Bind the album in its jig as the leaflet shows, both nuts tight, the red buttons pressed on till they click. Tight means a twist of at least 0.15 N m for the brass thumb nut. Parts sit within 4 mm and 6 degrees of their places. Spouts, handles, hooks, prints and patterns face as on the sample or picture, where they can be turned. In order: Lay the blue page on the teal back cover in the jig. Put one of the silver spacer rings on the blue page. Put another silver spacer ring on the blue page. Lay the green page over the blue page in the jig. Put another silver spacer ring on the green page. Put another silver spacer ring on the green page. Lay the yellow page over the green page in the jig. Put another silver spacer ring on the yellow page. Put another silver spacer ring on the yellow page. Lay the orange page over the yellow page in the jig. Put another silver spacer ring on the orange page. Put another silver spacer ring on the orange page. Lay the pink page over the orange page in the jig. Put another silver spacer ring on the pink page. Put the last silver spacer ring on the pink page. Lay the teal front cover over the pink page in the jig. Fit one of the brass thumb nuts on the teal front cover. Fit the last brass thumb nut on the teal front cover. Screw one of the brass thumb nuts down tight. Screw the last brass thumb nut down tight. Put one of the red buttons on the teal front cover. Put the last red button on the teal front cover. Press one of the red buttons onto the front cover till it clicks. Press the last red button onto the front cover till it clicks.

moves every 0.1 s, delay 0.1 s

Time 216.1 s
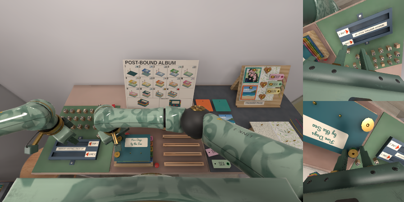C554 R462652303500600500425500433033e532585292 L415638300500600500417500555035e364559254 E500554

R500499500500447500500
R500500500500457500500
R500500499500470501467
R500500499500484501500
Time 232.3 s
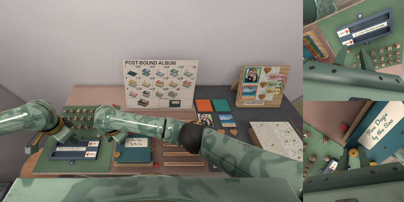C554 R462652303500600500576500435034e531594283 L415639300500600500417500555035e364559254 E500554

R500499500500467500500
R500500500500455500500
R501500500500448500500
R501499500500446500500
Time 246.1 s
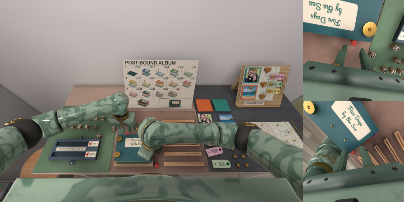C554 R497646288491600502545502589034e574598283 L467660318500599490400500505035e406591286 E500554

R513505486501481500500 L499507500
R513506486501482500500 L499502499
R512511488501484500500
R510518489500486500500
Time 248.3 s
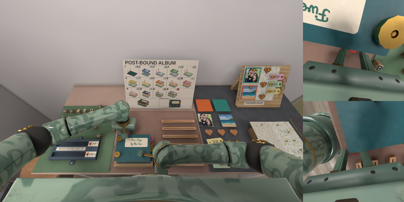C554 R506674278490599500502500600034e582604271 L467673318500599489400500501035e410596283 E500554

R500500499500500500466 L500499500500500500466
hold
hold
L500500500
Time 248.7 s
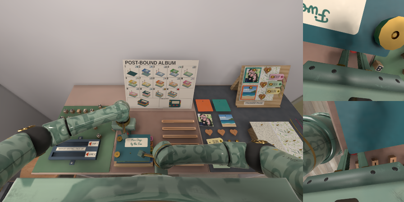C554 R506674278490599500502500600020e582604271 L467673318500599489400500501021e410596283 E500554

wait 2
L500497500
L500487500500498500500
L500475500500496500500
L500462500500491500500
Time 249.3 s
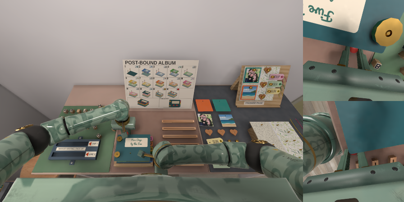C554 R506674278490599500502500600020e582604271 L467670318500599490400500499021e409595284 E500554

L500452500500486500500
L501449498499484500500
L502451495499482501500e488482509
L504460487499481501500
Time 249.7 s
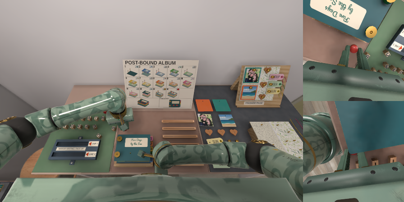C554 R506674278490599500502500600020e582604271 L467649318503600491402501479021e403588287 E500554

L507471477499482500500
L512484465500482500500
L515495457500481500500
L515505455499481500500
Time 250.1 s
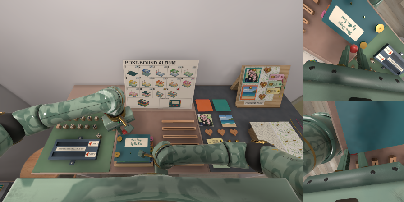C554 R506674278490599500502500600020e582604271 L470639306505600492412501452021e399584288 E500554

L514511458499483500500
L511513467500485500500
L508511477500489500500e503514488
L504507488499494500500
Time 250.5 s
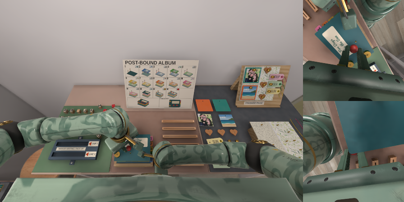C554 R506674278490599500502500600020e582604271 L475643290507599493426500432021e399589284 E500554

L501503496500497500500
L500501499
hold
hold
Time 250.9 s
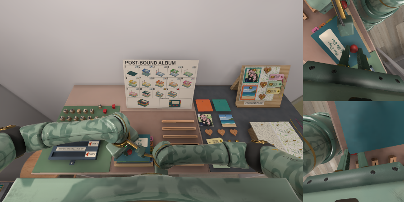C554 R506674278490599500502500600020e582604271 L476645288507599493429500429021e400591282 E500554

L500503500
L500507501
L499510500
L499511500
L500510500
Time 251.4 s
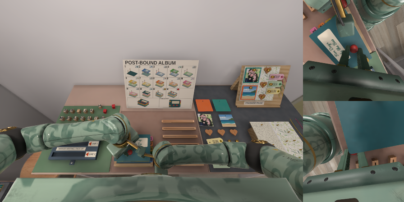C554 R506674278490599500502500600020e582604271 L476648288507599493429500430021e400592280 E500554

L500508500
hold
L500501500
hold
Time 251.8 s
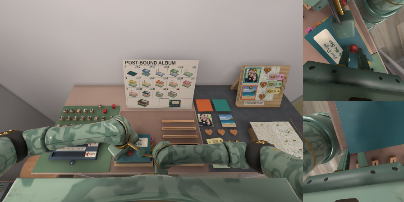C554 R506674278490599500502500600020e582604271 L476651288507599493429500429021e400594279 E500554

hold
L500500499500500500510
hold
hold
L500500500
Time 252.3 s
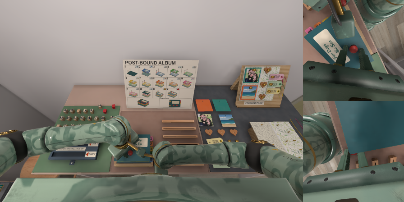C554 R506674278490599500502500600020e582604271 L476651288507599493429500429031e400594279 E500554

hold
L501496499502500503500
L502493499505500505500
L502492499505500505500
L501494499504500504500
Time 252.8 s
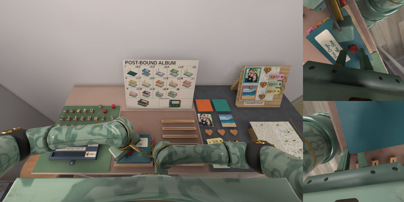C554 R506674278490599500502500600020e582604271 L476649288502600498429500429031e403594281 E500554

L500497500
L500499500501500501500
hold
L500499500500500500469
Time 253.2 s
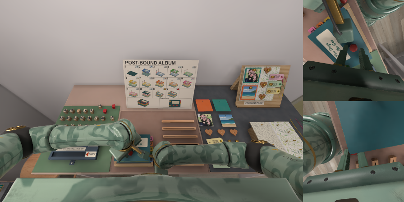C554 R506674278490599500502500600020e582604271 L476648288500600500429500429031e404594282 E500554

hold
hold
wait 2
L500502499
L500503499
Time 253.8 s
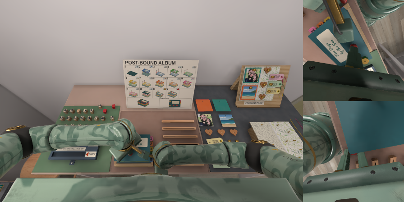C554 R506674278490599500502500600020e582604271 L476648288500600500429500429000e404593282 E500554

L500505499
L500506500
L500508500
L500511500
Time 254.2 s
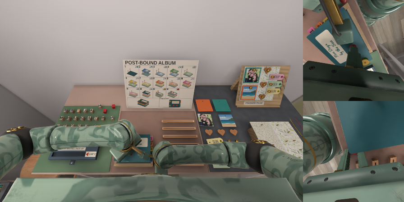C554 R506674278490599500502500600020e582604272 L476649288500600500429500429000e404594282 E500554

L500511500
hold
L500510500
L500507500
L500499500
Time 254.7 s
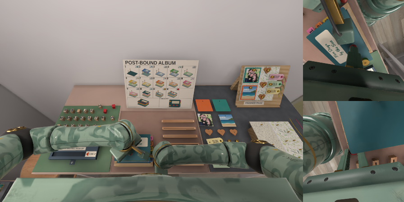C554 R506674278490599500502500600020e582604272 L476650288500600500429500430000e404594282 E500554

L500490500
L500483500
L500483499
L500490499
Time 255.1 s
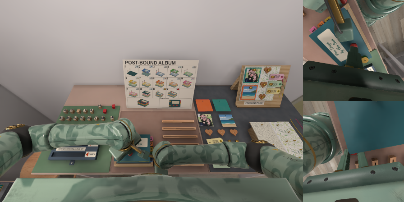C554 R506674278490599500502500600020e582604271 L476645288500600500429500429000e403592284 E500554

L500496500
hold
hold
R500494500 L493499501
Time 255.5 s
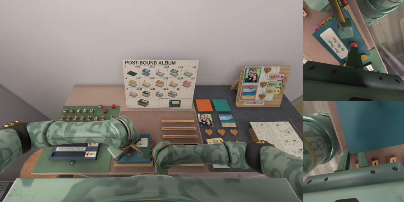C554 R506674278490599500502500600020e582604271 L476643288500600500429500429000e403591285 E500554

R500485500 L483498504
R500472500 L469497507e471490485
R500461500 L457496509e461485479
R498454501 L450495510
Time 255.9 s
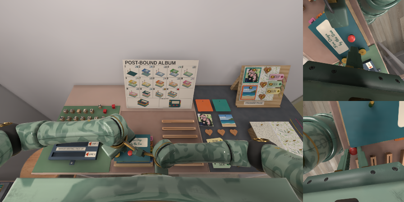C554 R506667278489599500502500600020e583603273 L469643289500600500429500429000e396589281 E500554

R494454502 L447495511
R485462507 L447495511
R476473511 L448494511
R467485515 L449494511
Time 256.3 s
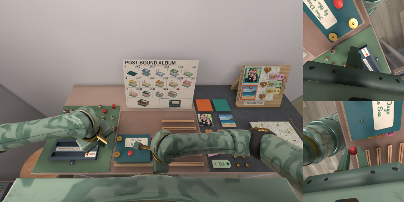C554 R501647280489599500502500600020e577598283 L443640295500600500429500430000e374574268 E500554

R462495516e463500509 L454495510499500500500
R469499513 L467497507
R480500508 L480498504
R491500504501500501500 L492499502
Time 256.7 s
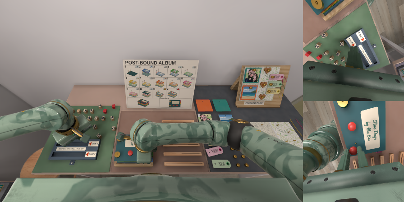C554 R488645286490600499502501600020e565597286 L427639300500600500429500430000e368565261 E500554

R498500501
hold
hold
R501503500
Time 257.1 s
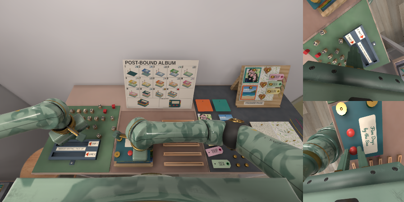C554 R486645287490599500502500600020e564597286 L425638300500600500429500430000e367564261 E500554

R502506500
R503509501
R503510501
R502508500
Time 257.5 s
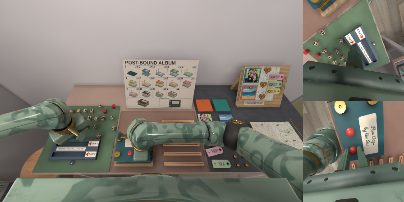C554 R487648287490599500502500600020e565598285 L425638300500600500429500430000e367565261 E500554

R501507500
R500506500
R500504500
hold
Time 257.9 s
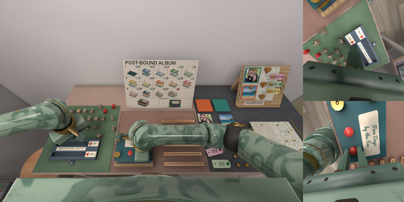C554 R488651287490599500502500600020e565599284 L425638300500600500429500430000e367565261 E500554

hold
hold
R500500500500500500510
hold
hold
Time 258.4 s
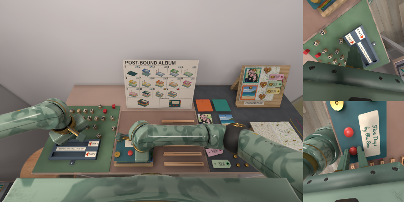C554 R487652288490599500502500600020e565600284 L425638300500600500429500430000e367565261 E500554

hold
R500498499500500498500
R500494499500500495500
R500492500500500493500
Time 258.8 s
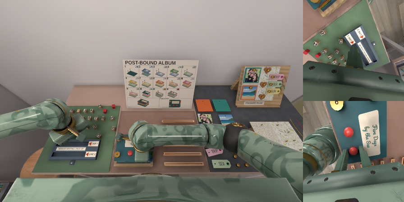C554 R487651287491600500502500600030e565599284 L425638300500600500429500430000e367565261 E500554

R500494500500500493500
R500496500500500495500
hold
hold
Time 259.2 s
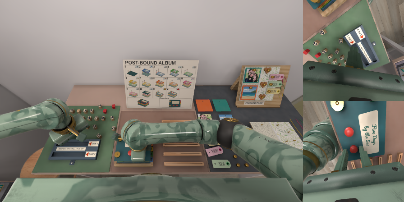C554 R487649287500600500502500600030e560597287 L425638300500600500429500430000e367565261 E500554

hold
R500499500500500500469
hold
hold
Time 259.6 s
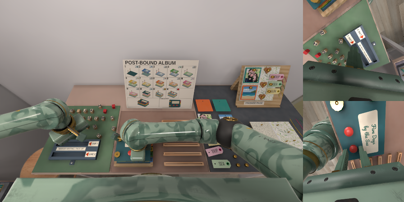C554 R487649288500600500502500600013e560597288 L425638300500600500429500430000e367565261 E500554

hold
R500501499
R500502499
R500504499
R501506500
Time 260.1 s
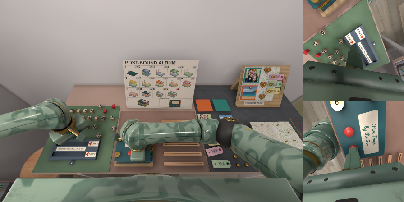C554 R487649287500600500502500600000e560597287 L425638300500600500429500430000e367565261 E500554

R501507500
R501509500
R501511500 L499500500
R501511500
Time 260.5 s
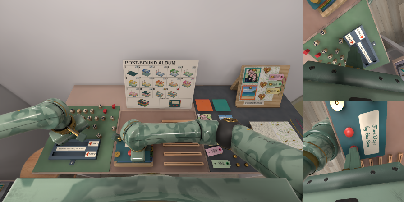C554 R487650288500600500502500600000e559597287 L425638300500600500429500430000e367565261 E500554

hold
R501509500 L500500501
R501503500
R501494500
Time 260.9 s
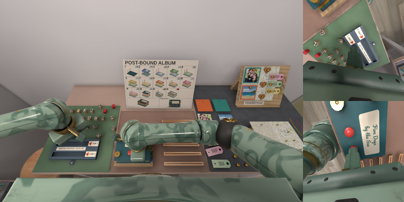C554 R487650288500600500502500600000e559597287 L425638300500600500429500430000e367564261 E500554

R501486500e501496504
R501482500e500494506
R500486500e500495505
hold
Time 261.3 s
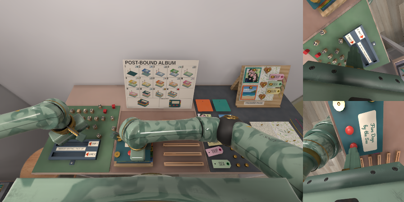C554 R488644287500600500502500600000e560595289 L425638300500600500429500430000e367564261 E500554

hold
hold
hold
R507496501
R516491502500500500540 L500500500500500500540
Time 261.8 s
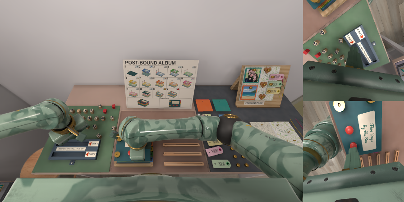C554 R487644287500600500502500600000e559595289 L425638300500600500429500430000e367564261 E500554

R529486505500500500540 L500500500500500500540
R540481507500500500540 L501499499500500500535
R546477508500500500519
R546477508e545482502
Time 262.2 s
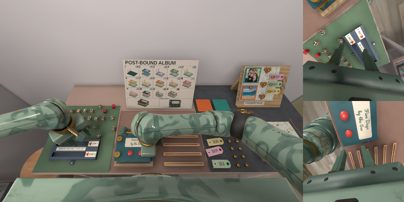C554 R502637290500600500502500600049e576588292 L425638300500600500429500430051e367564260 E500554

R539481507e538485498 L500500500
R530486505e529487498
R517492503e516492499
R507496501
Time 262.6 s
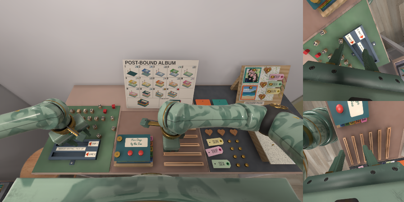C554 R517629292499600500502500600049e589583291 L425638300500600500429500430051e367564261 E500554

hold
hold
hold
hold
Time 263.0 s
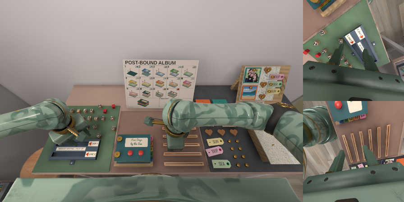C554 R518628292500600500502500600049e589583291 L425638300500600500429500430051e367564260 E500554

hold
hold
hold
hold
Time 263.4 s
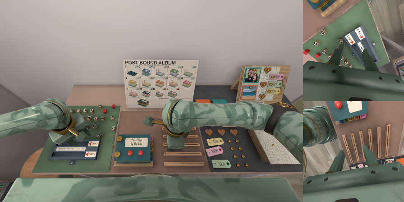C554 R518628292500600500502500600049e589583291 L425638300500600500429500430051e367564260 E500554

hold
hold
hold
hold
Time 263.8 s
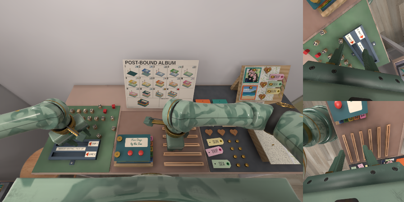C554 R518628292500600500502500600049e589583291 L425638300500600500429500430051e367564260 E500554

done
